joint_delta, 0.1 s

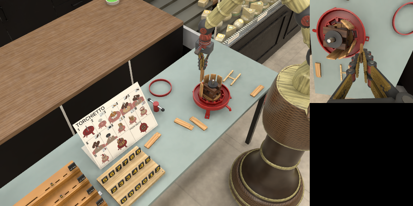R joints 2 31 11 104 -1 34 97, 591 -25 226, -1 -1 -100, 99 -14 -1, 7. Torso joints 415. Base. Camera 249 1228 1415, 31 -57 -76, -91 -42 -5

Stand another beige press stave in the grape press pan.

R468499511508535475453493 B500500500
